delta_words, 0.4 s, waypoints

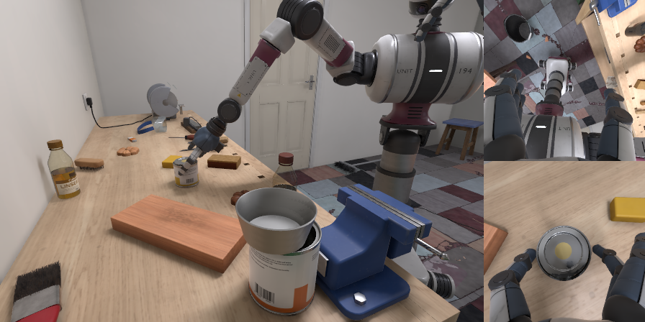R -187 312 788, -64 77 2, 4 0 100, 91, tips 0 -55 145, 23 102 129, 0 53 146, -23 102 129. L 492 -58 645, 0 100 0, -98 0 21, 126, tips 0 76 145, 23 -74 147, 0 -74 147, -23 -74 147. Camera 381, 0 36 93, 100 1 0

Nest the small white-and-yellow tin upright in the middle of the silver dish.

R up 1 close 28t500506500i500500501m500482499r500500501 L right 0
